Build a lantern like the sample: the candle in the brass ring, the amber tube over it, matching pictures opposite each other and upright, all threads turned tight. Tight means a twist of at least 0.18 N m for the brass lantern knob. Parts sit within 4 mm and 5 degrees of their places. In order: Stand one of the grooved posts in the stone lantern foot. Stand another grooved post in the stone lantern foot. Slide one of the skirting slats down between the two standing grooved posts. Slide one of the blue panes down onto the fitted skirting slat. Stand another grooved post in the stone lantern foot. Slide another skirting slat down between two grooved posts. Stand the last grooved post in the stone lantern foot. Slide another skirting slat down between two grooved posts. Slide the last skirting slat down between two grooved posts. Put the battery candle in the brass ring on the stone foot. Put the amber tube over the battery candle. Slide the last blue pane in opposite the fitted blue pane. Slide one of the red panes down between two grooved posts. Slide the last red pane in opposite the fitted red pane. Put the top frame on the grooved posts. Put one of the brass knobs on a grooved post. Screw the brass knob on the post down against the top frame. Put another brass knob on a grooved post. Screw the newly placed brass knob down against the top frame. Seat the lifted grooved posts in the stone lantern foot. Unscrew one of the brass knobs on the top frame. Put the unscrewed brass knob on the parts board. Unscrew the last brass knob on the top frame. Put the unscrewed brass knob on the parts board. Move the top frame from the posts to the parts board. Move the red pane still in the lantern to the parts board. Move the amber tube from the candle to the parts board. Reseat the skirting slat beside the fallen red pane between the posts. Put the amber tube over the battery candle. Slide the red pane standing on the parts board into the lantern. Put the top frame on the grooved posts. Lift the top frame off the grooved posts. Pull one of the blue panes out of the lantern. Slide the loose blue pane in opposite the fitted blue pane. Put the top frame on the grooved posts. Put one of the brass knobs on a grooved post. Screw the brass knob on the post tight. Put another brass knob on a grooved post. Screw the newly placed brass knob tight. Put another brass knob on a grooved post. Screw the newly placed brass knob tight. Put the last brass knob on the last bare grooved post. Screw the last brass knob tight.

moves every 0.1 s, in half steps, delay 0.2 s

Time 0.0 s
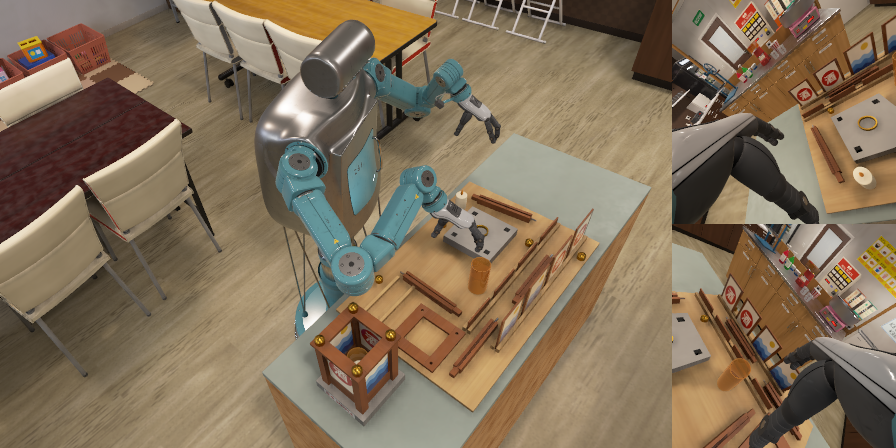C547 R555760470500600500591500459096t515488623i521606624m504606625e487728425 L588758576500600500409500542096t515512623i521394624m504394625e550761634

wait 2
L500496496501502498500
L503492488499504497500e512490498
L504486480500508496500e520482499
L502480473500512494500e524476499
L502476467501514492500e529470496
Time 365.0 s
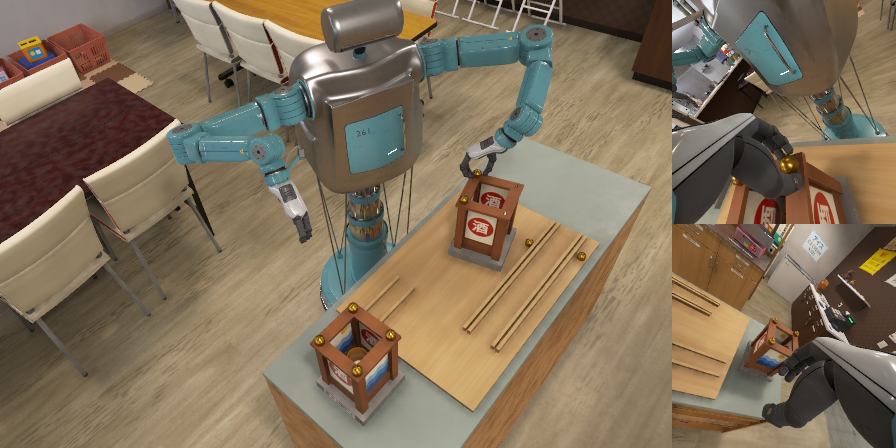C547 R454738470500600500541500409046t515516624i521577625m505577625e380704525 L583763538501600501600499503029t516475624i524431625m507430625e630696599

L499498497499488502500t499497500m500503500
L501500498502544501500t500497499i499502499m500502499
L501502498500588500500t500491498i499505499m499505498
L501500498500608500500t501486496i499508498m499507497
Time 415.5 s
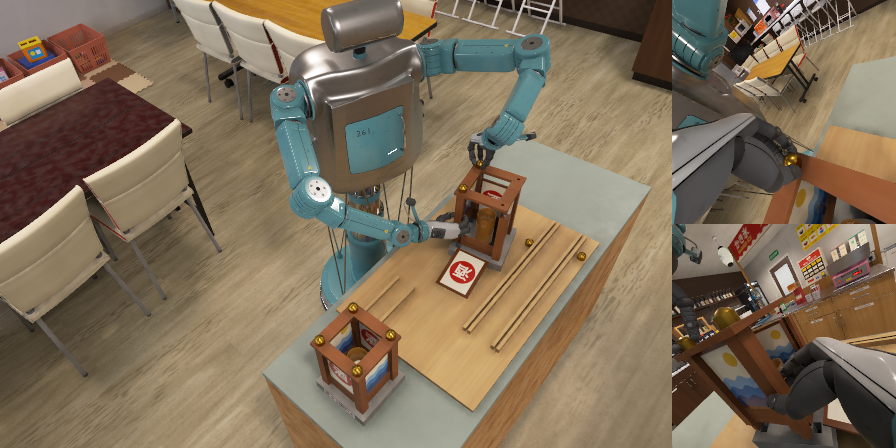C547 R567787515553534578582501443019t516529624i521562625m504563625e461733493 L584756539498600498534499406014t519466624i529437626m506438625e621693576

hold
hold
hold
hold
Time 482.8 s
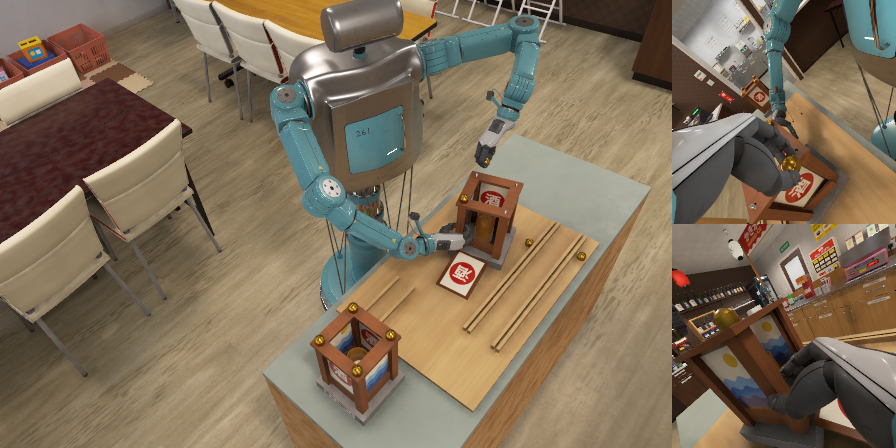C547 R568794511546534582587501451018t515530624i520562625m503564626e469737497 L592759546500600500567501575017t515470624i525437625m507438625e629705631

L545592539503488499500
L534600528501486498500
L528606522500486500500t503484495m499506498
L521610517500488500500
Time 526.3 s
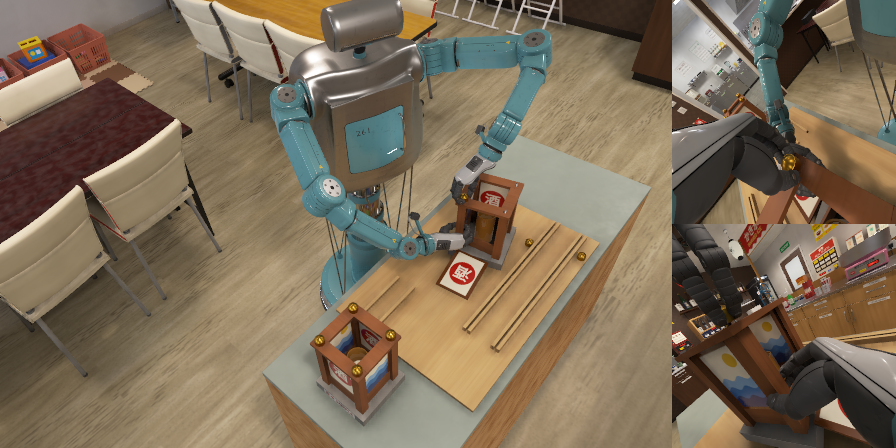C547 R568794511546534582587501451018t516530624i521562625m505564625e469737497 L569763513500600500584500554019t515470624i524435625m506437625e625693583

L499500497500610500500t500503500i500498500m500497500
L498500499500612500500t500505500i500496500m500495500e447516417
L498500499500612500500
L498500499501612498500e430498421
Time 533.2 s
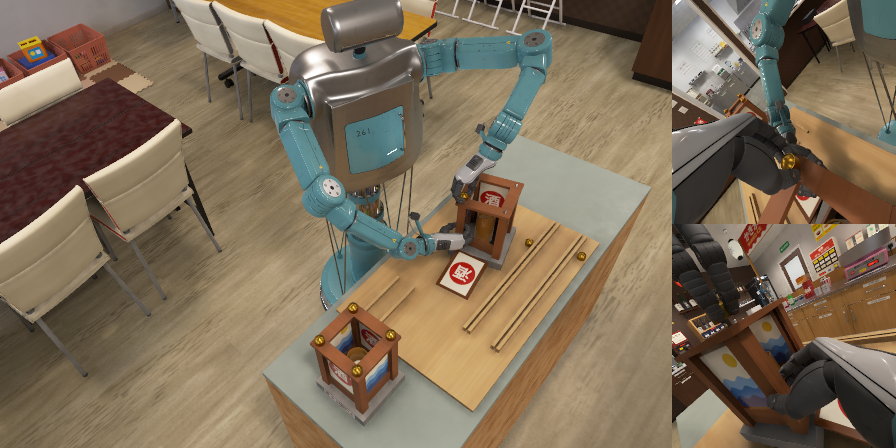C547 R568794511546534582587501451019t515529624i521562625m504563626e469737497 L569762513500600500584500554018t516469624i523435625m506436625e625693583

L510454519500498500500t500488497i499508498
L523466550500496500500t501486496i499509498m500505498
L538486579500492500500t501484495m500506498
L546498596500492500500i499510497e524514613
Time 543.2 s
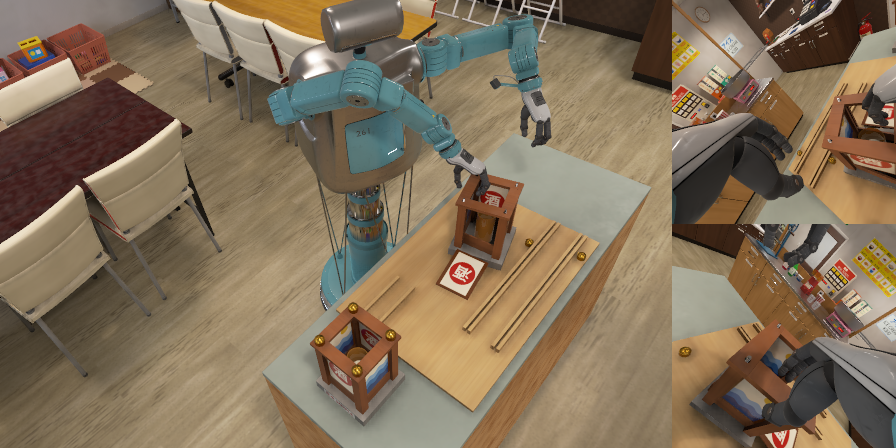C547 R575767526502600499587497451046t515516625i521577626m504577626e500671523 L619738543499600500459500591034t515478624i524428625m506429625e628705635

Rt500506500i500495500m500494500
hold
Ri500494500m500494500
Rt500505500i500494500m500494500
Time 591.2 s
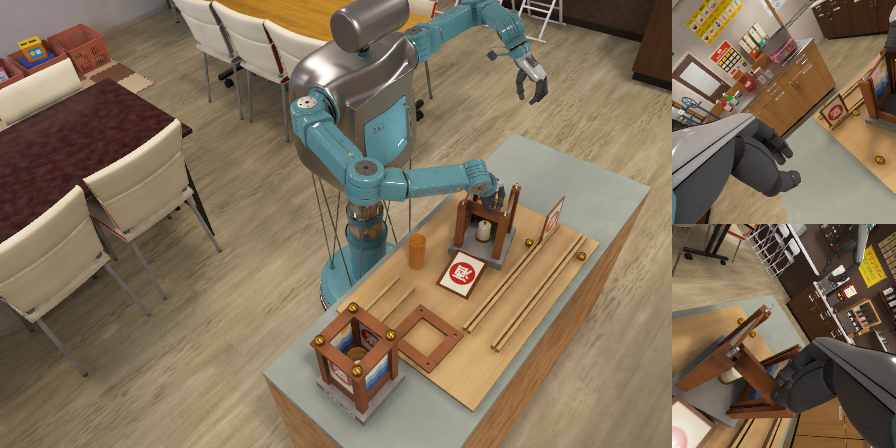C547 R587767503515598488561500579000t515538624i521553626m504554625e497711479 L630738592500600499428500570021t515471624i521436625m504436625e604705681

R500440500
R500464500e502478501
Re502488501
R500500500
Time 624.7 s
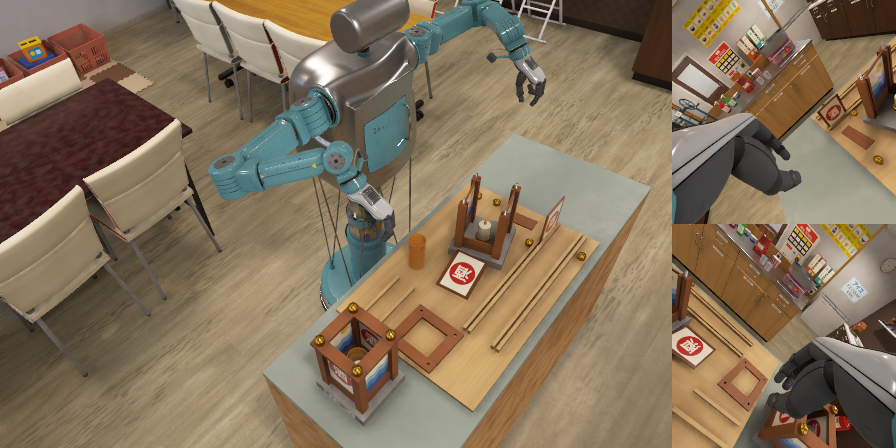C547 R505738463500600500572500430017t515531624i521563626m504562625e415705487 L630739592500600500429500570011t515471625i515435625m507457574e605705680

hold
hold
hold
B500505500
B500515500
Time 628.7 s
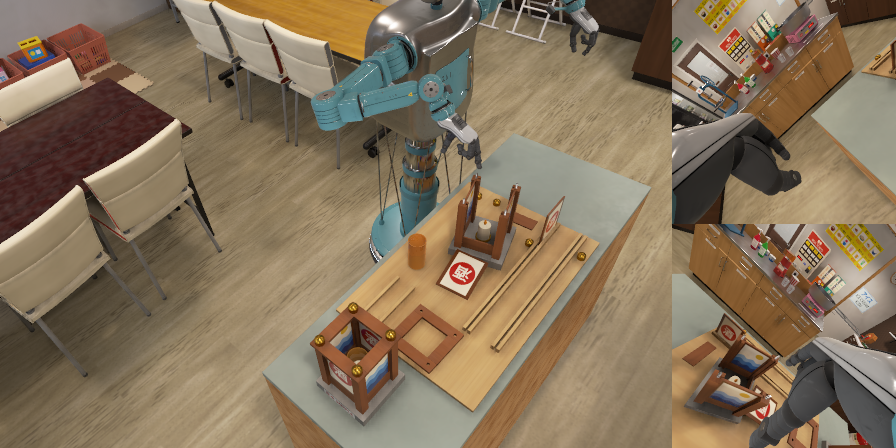C547 R567738527500600500572500431072t515488623i516604624m506544575e478705550 L692738657500600500428500570011t515471625i515435625m507457574e665705745

R580538525500538500500t500512495i500491499
R580540527500538500500t500512488i500491491
R580538527500538500500t500510486i500489484
R580538527500540500500t500507497i500496498m500500499e634490475
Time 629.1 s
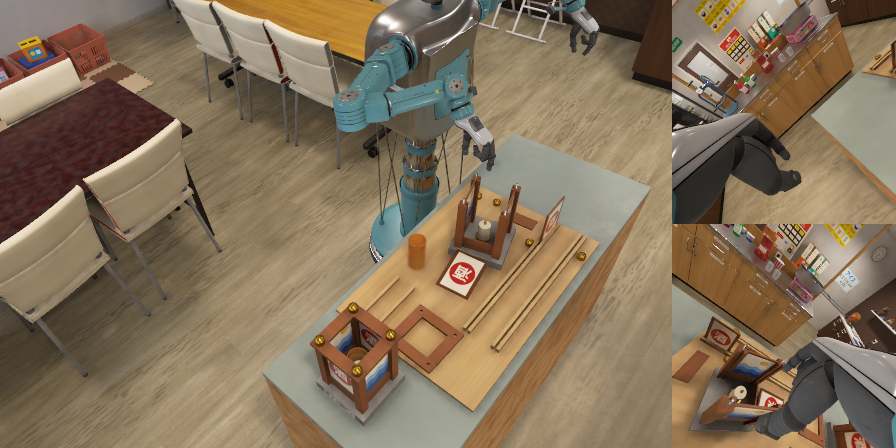C547 R581745531499600500554500416048t515504623i515591626m506544575e495700540 L692738657500600500428500570011t515471625i515435625m507457574e665705745

R580538525501540498500t500499499i500501498e633492490
R580538525499538497500t500500497i501499496
R578540526498538499500t500504494i501494495m500500499
R570546525500538500500t500500498i500500498m500500501
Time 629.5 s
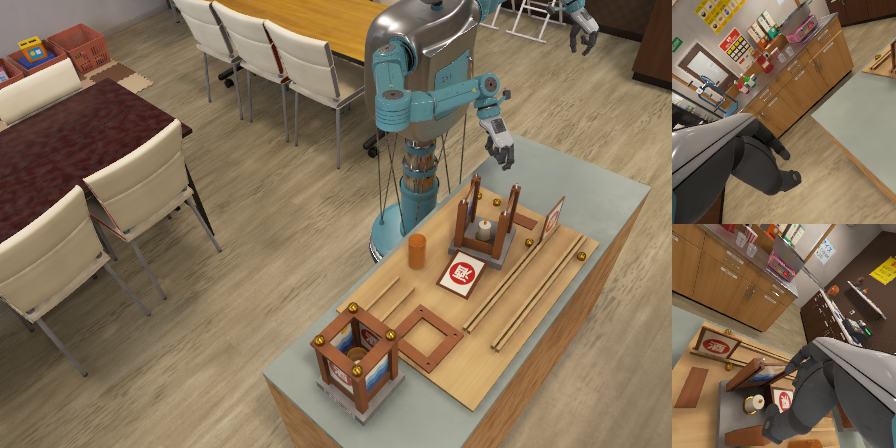C547 R598753537499600500528501404035t515514615i515584619m506544574e523699534 L692738657500600500428500570011t515471625i515435625m507457574e666705745

R563550520501538498500t500500501i499500500m500500501
R550558515501538498500t500502501i500497499m500500499
R538566513500538500500t500499501i500501500m500499500
R527574508498538499500t500503499i501497499m500500498e560542528
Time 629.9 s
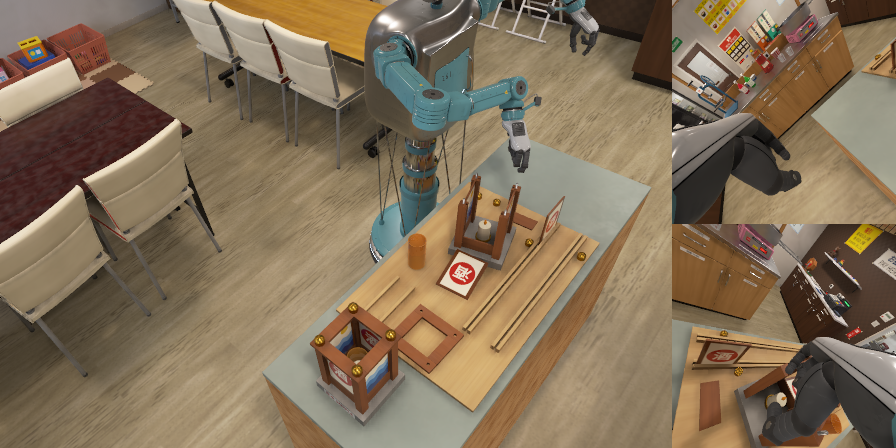C547 R614763542500600500499500400033t515514611i515581614m506544574e548704538 L692739657500600500428500570011t515471625i515435625m507457574e665705745

R519580505498538499500t500506498i501494498m500500497
R509584504500538500500t500509498i501491498m500500497
R504588501501538498500m500500497
R500592500501538498500t500495500i499506500m500500503
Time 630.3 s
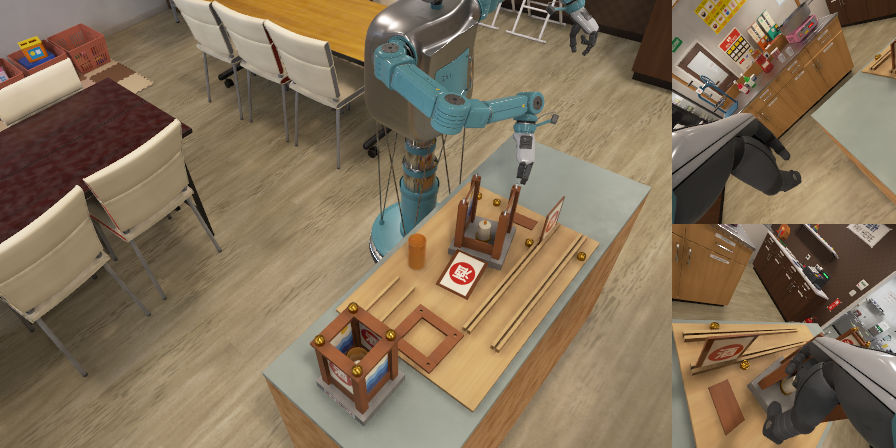C547 R620778544500600500471500404028t515517610i516577612m506544572e561713544 L692739657500600500428500570011t515471625i515435625m507457574e665705745

R500592500500536500500t501495497i500505496e527554534
R500588500498530499500t500492499i499507498e527548536
R500582500498524499500t500495500
R500572500500514500500
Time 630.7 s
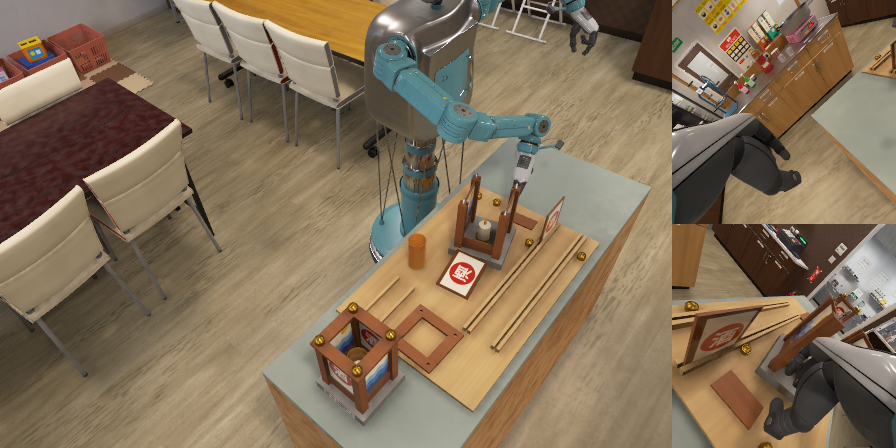C547 R620798544500600501446500416026t516519609i516576610m506543573e568726551 L692738657500600500428500570011t515471625i515435625m507457574e665705745

R500560500501506498500i500501501
R500536500
hold
hold
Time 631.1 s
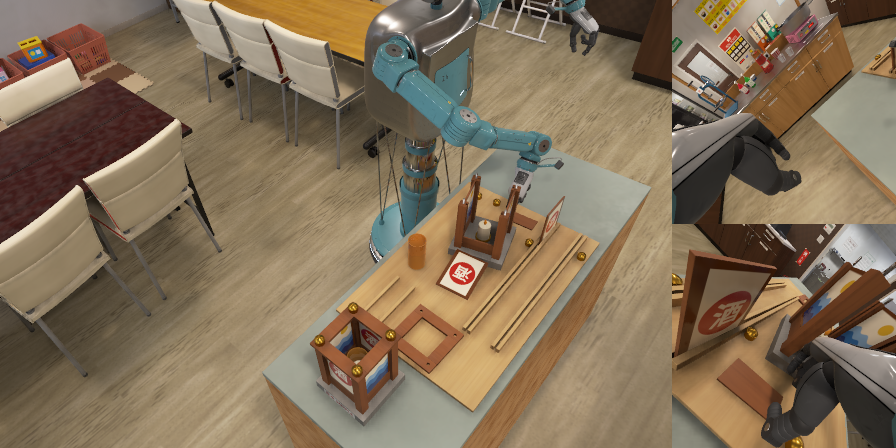C547 R620813544500600500436500423033t516514609i515579609m506544574e571735558 L692738657500600500428500570011t515471625i515435625m507457574e665705745

hold
hold
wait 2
R500514500
R501528503
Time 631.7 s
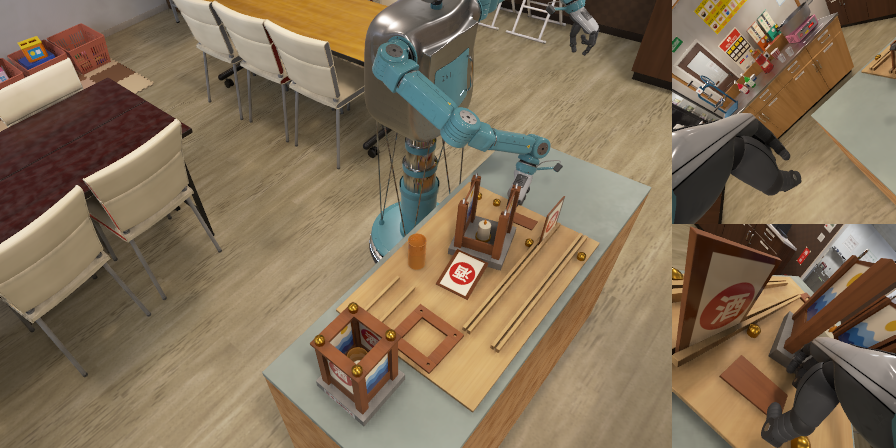C547 R620815544501600500436501423033t516514609i516580610m506544574e571736558 L692738657500600500428500570011t515471625i515435625m507457574e665705745

R501534503499500502500
R500530500
R500530500
R499528502
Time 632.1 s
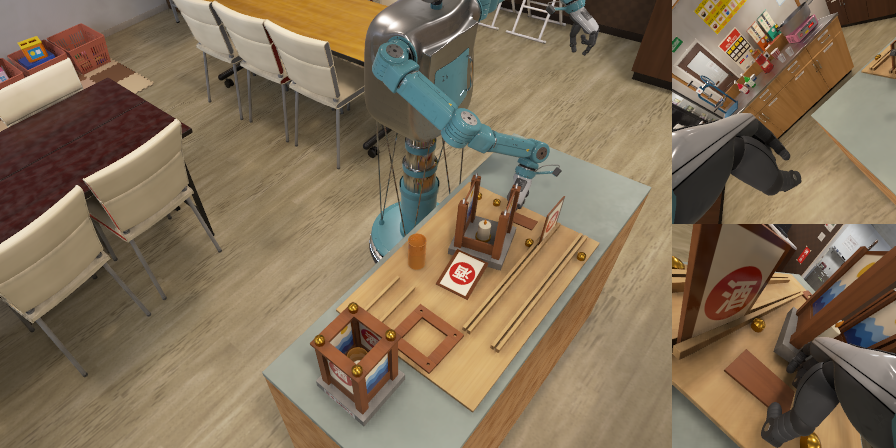C547 R621820544500600500436500423033t516514609i516580610m506544574e573739561 L692738657500600500428500570011t515471625i515435625m507457574e665705745

R499516502
R500506500
Rt501505498i501495498
hold
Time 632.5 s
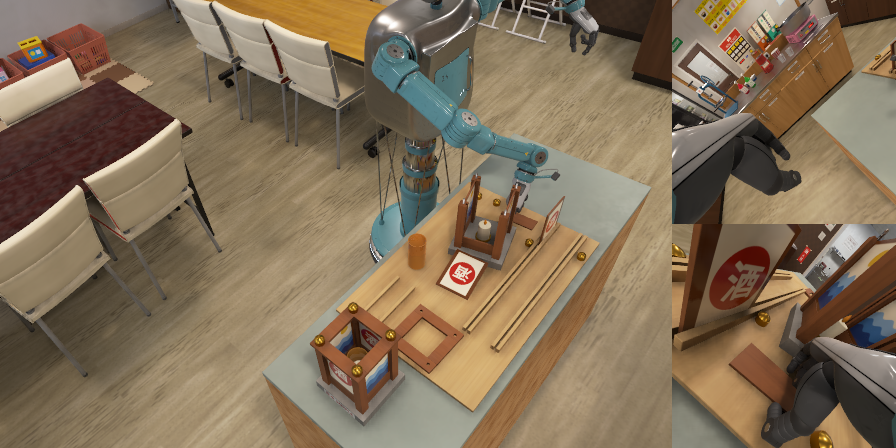C547 R621824544500600500436500423033t516514609i516579609m506544574e574742564 L692738657500600500428500570011t515471625i515435625m507457574e665705745

hold
Rt500503499i500495500
Rt500505499i500495500
Rt500501500i500499500
Rt500502499i500498499m500500499
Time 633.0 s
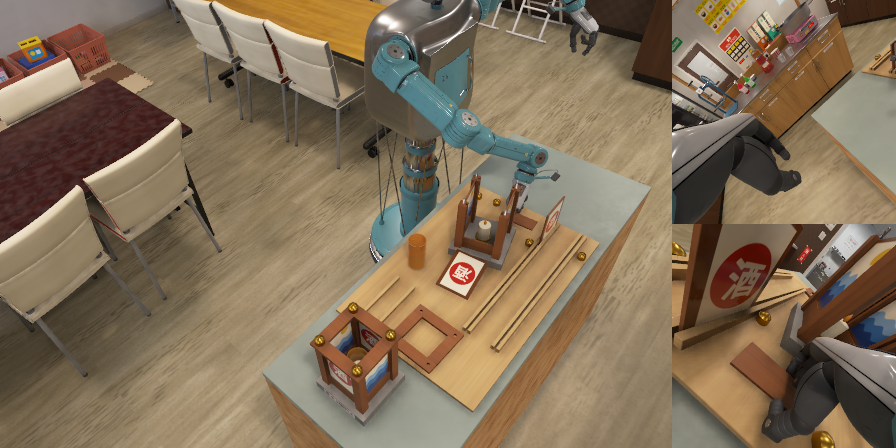C547 R621825544500600500436500423026t516518607i516574608m506544574e574742565 L692738657500600500428500570011t515471625i515435625m507457574e665705745

Rt500503499i500497499m500500497
hold
Rm500500497
Rm500500497
Rm500500497
hold
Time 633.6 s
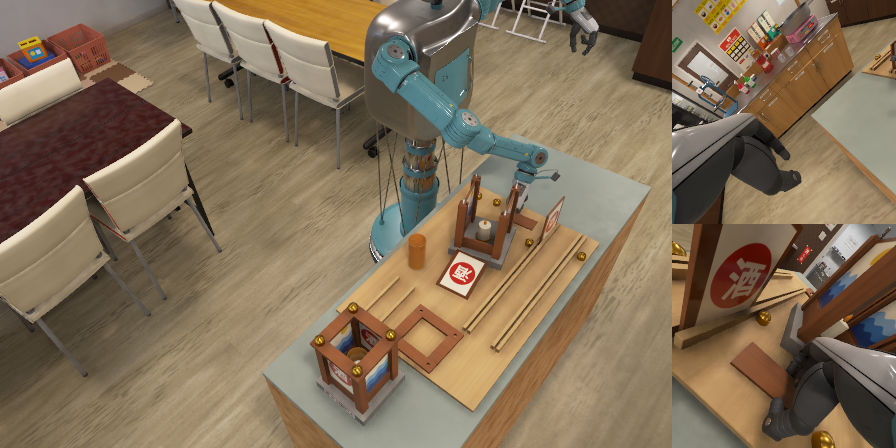C547 R621825544500600500436500423025t516519606i516574607m506544571e574742565 L692738657500600500428500570011t515471625i515435625m507457574e665705745

R500498500m500500497
R500490500
R500482500
R500476500i500496499m500501498
R500468500
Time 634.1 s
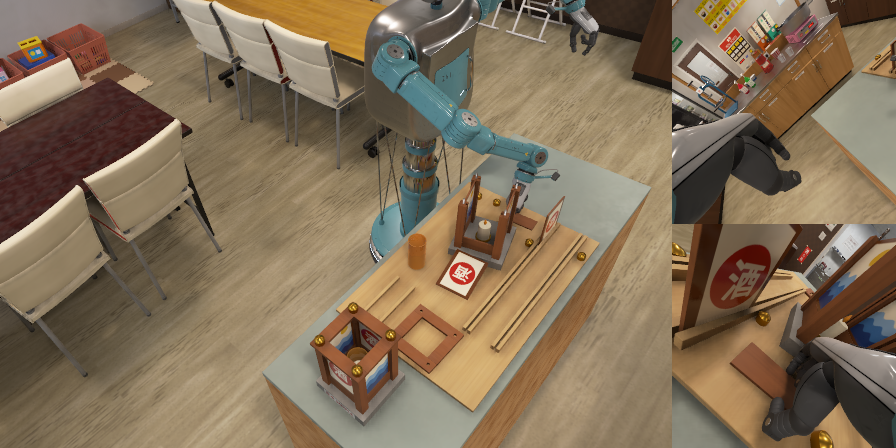C547 R621824545500600500436500423025t516519606i516574608m506544567e573741564 L692738657500600500428500570011t515471625i515435625m507457574e665705745

R500458500e495472474
R501454498e495468474
R500454500e494472478
R500464500500500500500
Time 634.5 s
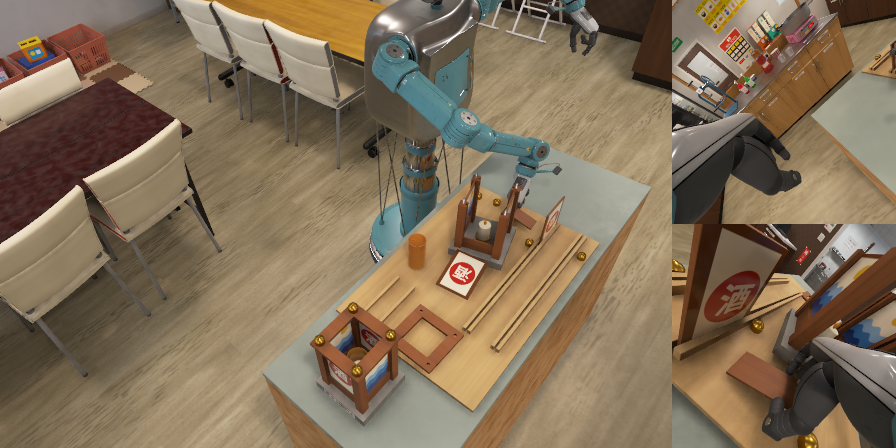C547 R621817545500600500436500423025t516519606i516574608m506545565e572737560 L692738657500600500428500570011t515471625i515435625m507457574e665705745

R500482500
hold
hold
hold
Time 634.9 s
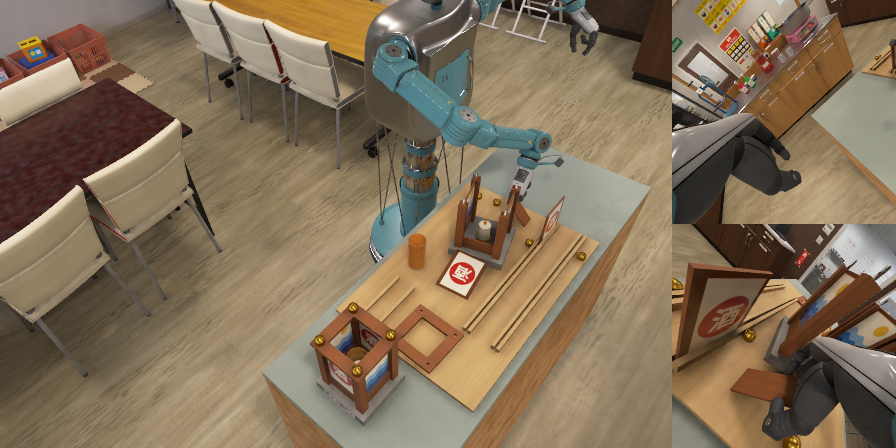C547 R621810545500600500436500423025t516519606i516574608m506545565e571733556 L692738657500600500428500570011t515471625i515435625m507457574e665705745

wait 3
R500494500
R500486500
R500482500
R500484500
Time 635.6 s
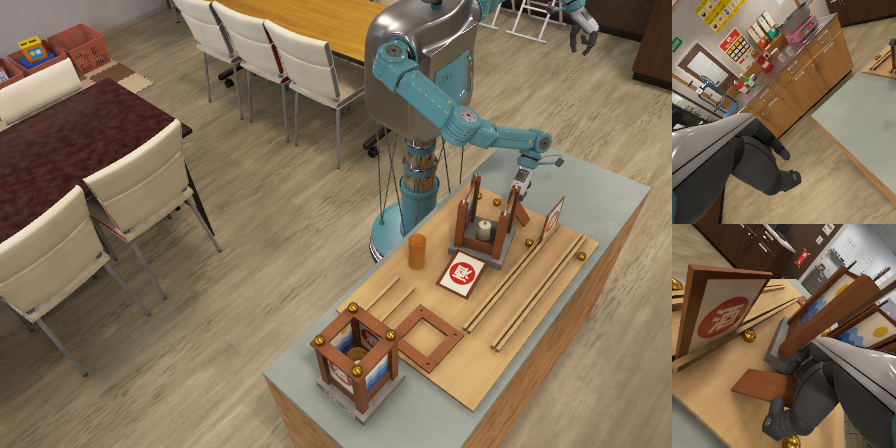C547 R621810545500600500436500423025t516519606i516574608m506545565e571733556 L692738657500600500428500570011t515471625i515435625m507457574e665705745

R500484500
R500484500
R500484500
R500484500
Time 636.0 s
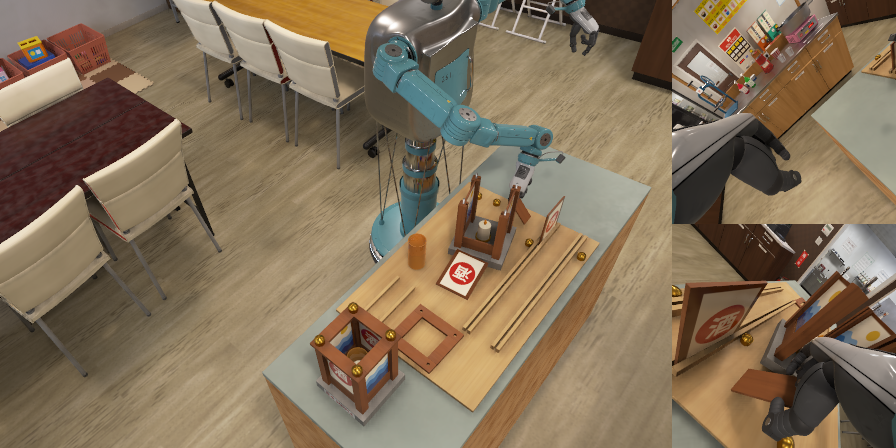C547 R621806544500600500436500423025t516519606i516574608m506545565e571731555 L692738657500600500428500570011t515471625i515435625m507457574e665705745

R500484500
R500484500
hold
hold
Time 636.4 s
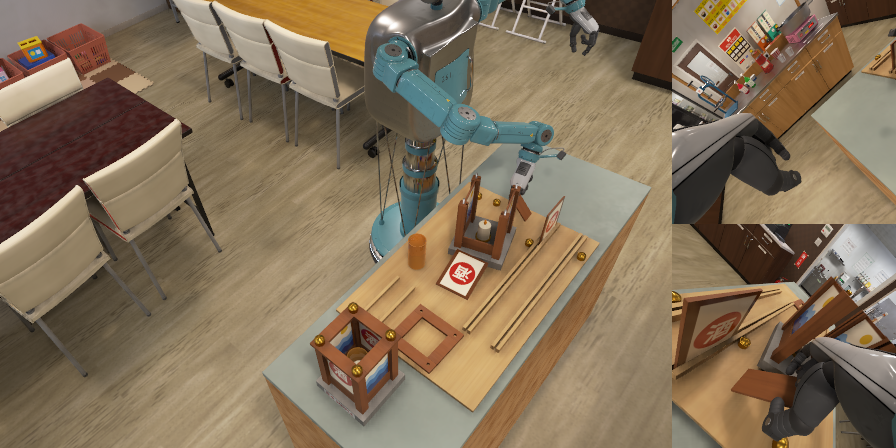C547 R621803545500600500436500423025t516519606i516574608m506545565e570730554 L692738657500600500428500570011t515471625i515435625m507457574e665705745

hold
R500500500
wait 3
Lt500501500i500498501m500500501
Lt500510501i500488502m499502509
Lt500524502i502474502m498489532
Lt500531500i503472500m496460547
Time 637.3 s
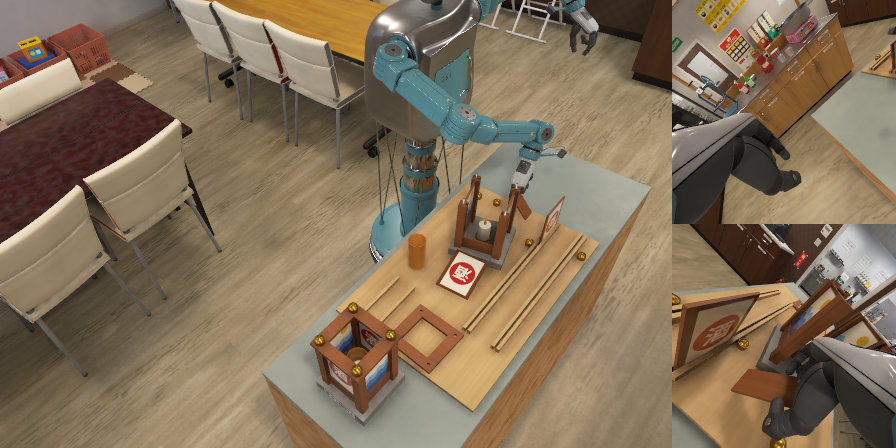C547 R621801545500600500436500423025t516519606i516574608m506545565e570729554 L692738657500600500428500570012t515472625i515434626m507457575e665705745

Lt500531497i505473497m498439539
Lt500521496i505482496m499448519
Lm501471503
Lm501489499
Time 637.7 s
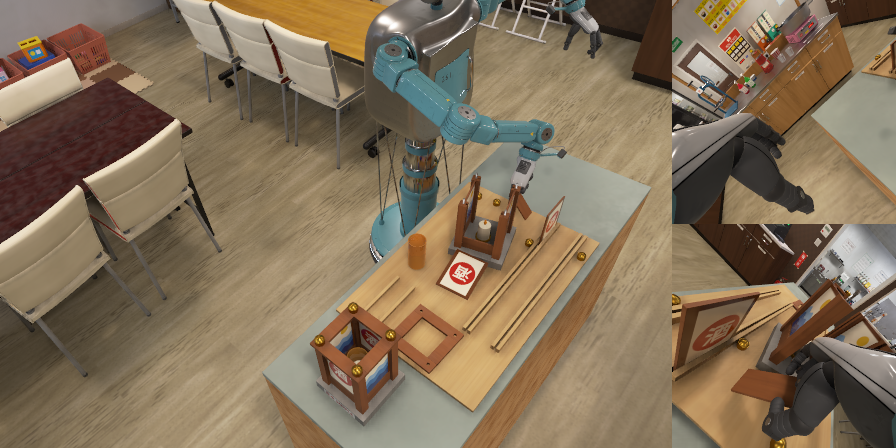C547 R621801545500600500436500423025t516519606i516574608m506545565e570729554 L692738657500600500428500570084t515505625i519401626m503412625e665705745

hold
hold
hold
hold
R518482514510496491500
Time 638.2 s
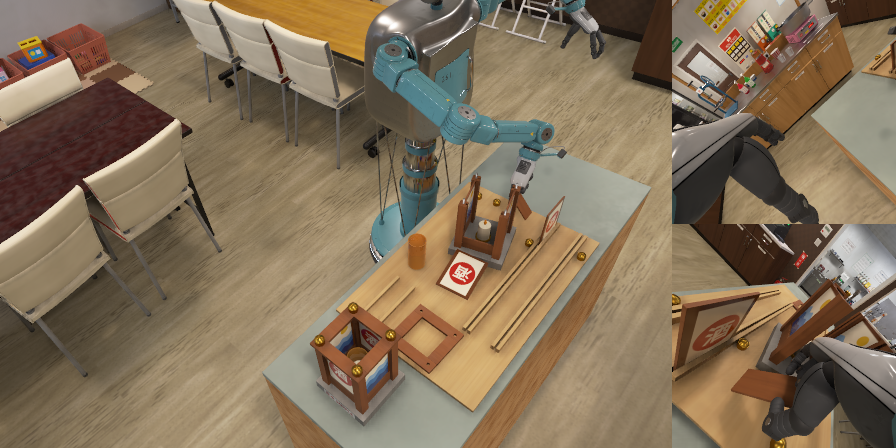C547 R621801545500600500436500423025t516519606i516574608m506545565e570729554 L692738657500600500428500570096t515512623i521397625m504393625e665705745

R538464530521492480500
R547454538527490476500
R549454539528490477500e494476489
R551454539529490475500e495478490
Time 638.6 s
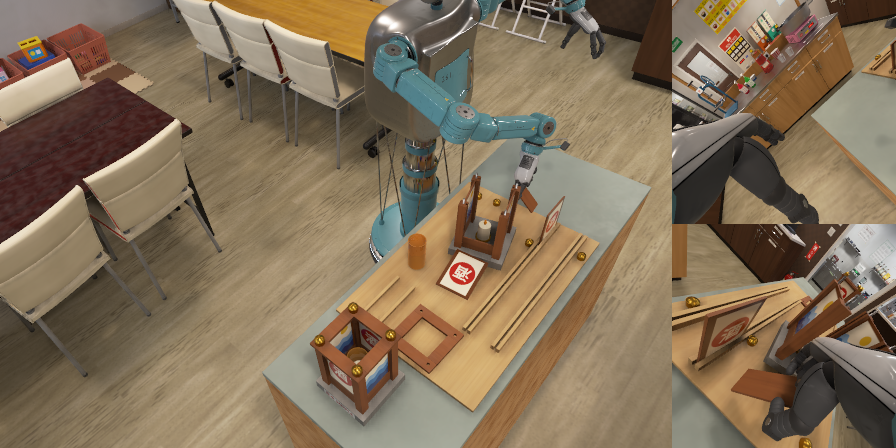C547 R626796549509599510439513422025t516519606i516574608m506545565e569727552 L692738657500600500428500570096t515512623i521397625m504393625e665705745

R551454539529490475500
R549456541529490475500
R549454539527490474500
R551456539527490474500
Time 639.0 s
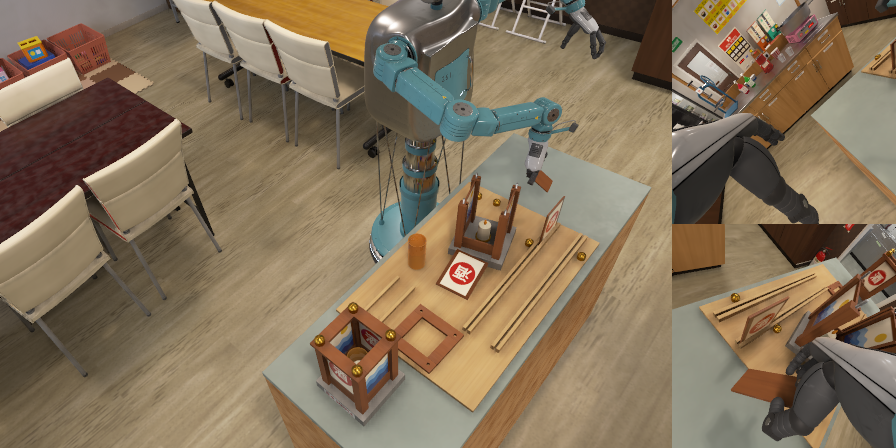C547 R637786558525592531450540423025t516519606i516574608m506545565e568723550 L692738657500600500428500570096t515512623i521397625m504393625e665705745

R551456539529490475500
R551456539529490475500
R551458539527492474500
R548460536527492476500e509498506
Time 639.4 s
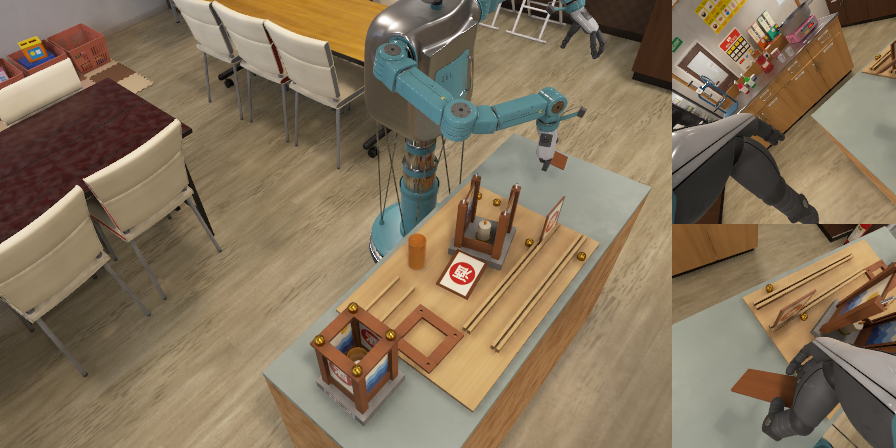C547 R649776568537577551465563431025t516519606i516574608m506545565e568723550 L692738657500600500428500570096t515512623i521397625m504393625e665705745

R543464532523492479500e508500507
R527478519514496486500
R508494507
hold
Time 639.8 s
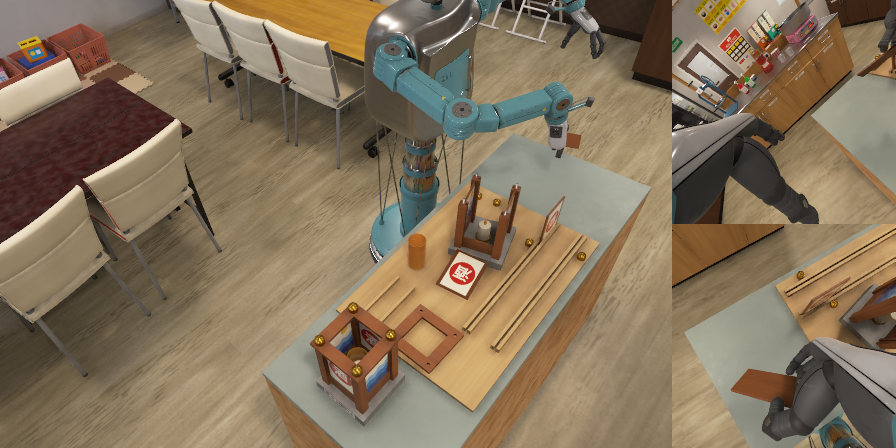C547 R659767576545560566480579442025t516519606i516574608m506545565e569723551 L692738657500600500428500570096t515512623i521397625m504393625e665705745

hold
hold
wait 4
L489504468492506499500t500491501i500503500m500505500
L477506433481514499500t500485501i500508500m500511500
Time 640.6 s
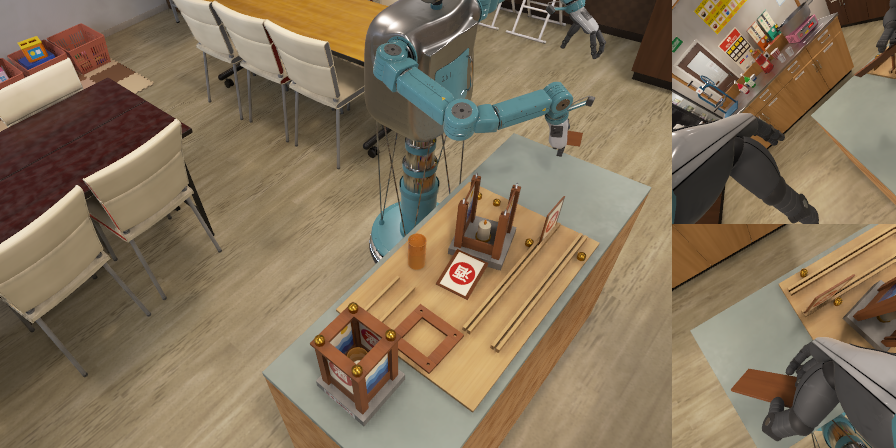C547 R659767576546559566481579442025t516519606i516574608m506545565e569724551 L692738657500600500428500570096t515512623i521397625m504393625e665705745

Rt500503500i501495498 L469510410475520499500t500484501i500510500m500513500
L465512403473520498500t500486500m500513500
L465512398471522497500t500486500i500508499m500513500
L465512398471522497500t500486500i500511499m500512500
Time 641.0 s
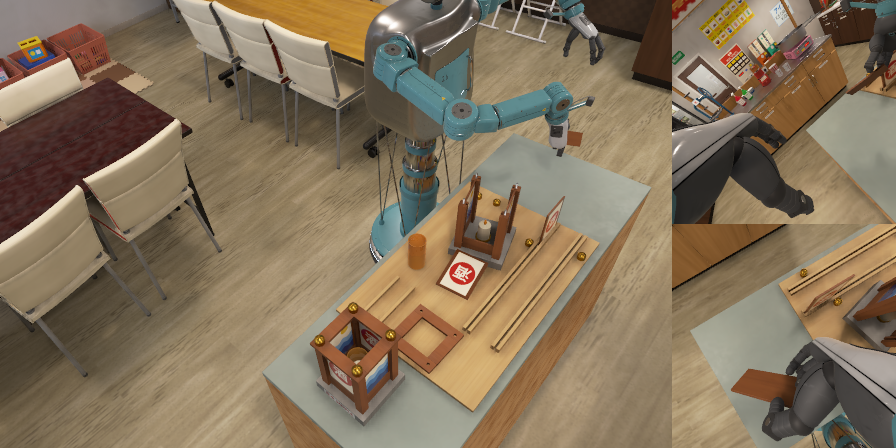C547 R659767576546559566481579442025t516519606i516574608m506545565e569724551 L688740645500599489435508575080t515499624i521406626m504403625e669706741

L465512398471522497500t500487500i500512500m500512500
L465512398470522499500t500489500i500512500m500512500
L465512398470522499500t500491500i500512500m500512500e524528439
L467512399473520498500t500492500i500512500m500512500e521536431
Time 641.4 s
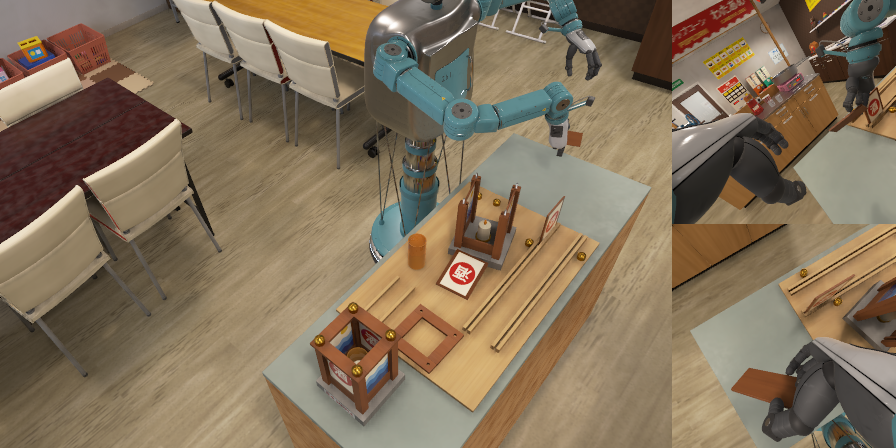C547 R659767576546559566481579442026t516519607i517574607m506545565e569724551 L680742622499595469447526581051t515483624i521417625m504418625e675711730

L470514407475518497500t500502500i500502500m500500501e516540433
L476522420479514498500t501497500i500502500m500501500e508542441
L484532442486508499500t500501500i500502500m500502500e502538456
L492538460494504500500t500497500i500505500m500506500
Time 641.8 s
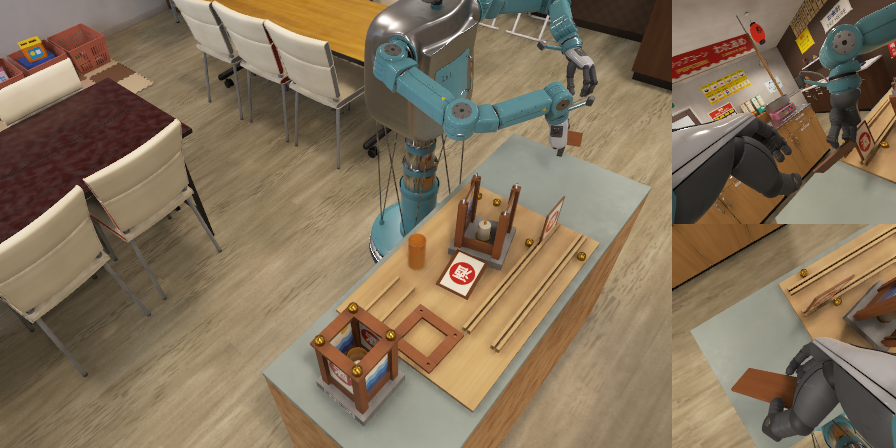C547 R659767576546559566481579442026t516519607i517574607m506545565e569724551 L673744600493587452460542582029t515475624i521430625m504431625e680719715

L495544468t500497500i500505500
L495546470t500495499i500503499m500501499
L496546471t500499500i500501500m500501500
L498542473t500498500i500502500m500502500
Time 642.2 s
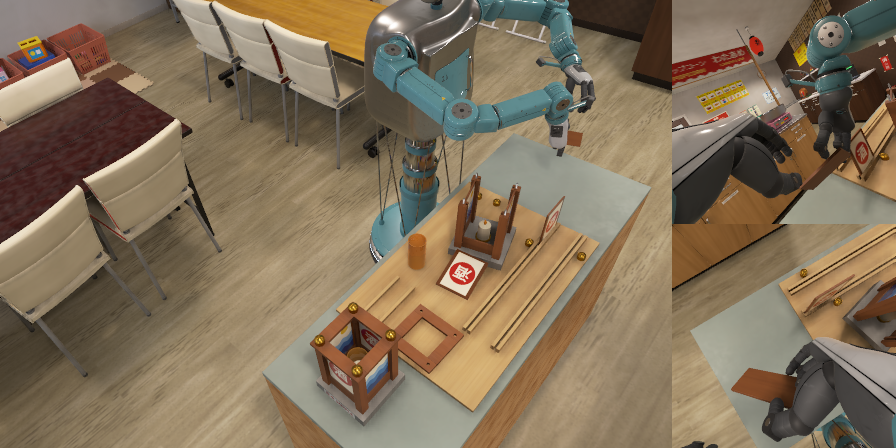C547 R659767576546559566481579442026t516519607i517574607m506545565e569724551 L670752590491584447464547581025t515474624i521433625m504434626e680726706

L498526484t501493498i500505499m500504499
Lt500499500i500501500m500501500
Lt500502500i500498500m500499500
Lt499504501i500497501
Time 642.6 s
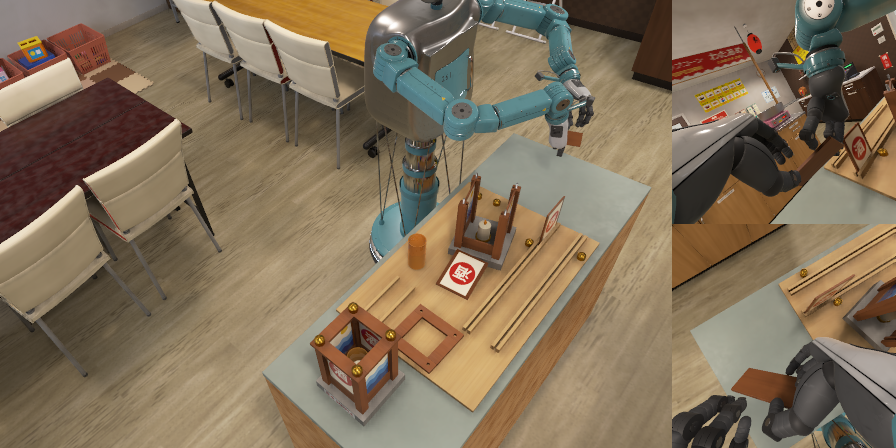C547 R659767576546559566481579442026t516519607i517574607m506545565e569724551 L669760584491584447464547581019t515470624i521436625m504436625e679732701

L500500500
hold
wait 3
L500512494496500500500
L500522489491502501500
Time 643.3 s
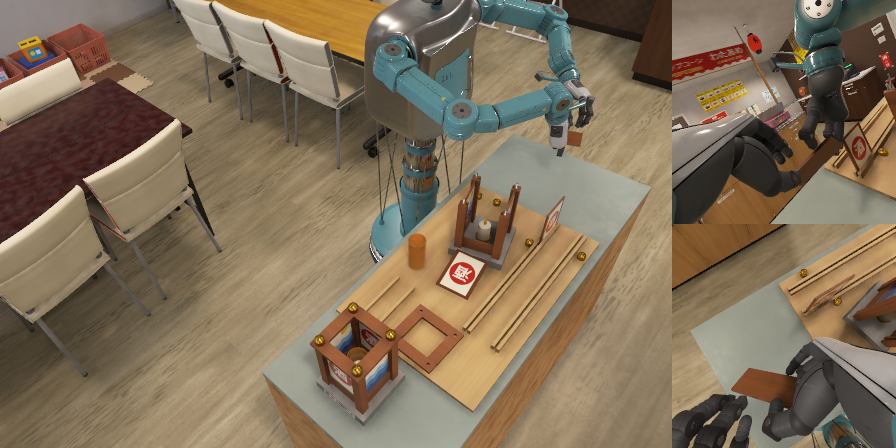C547 R659767576546559566481579442026t516519607i517574607m506545565e569724551 L669760584492584447464547580022t515472624i521435625m504435625e679732701

Ri500497499 L499526487
L497524486
L498522484498500499500
L499520487
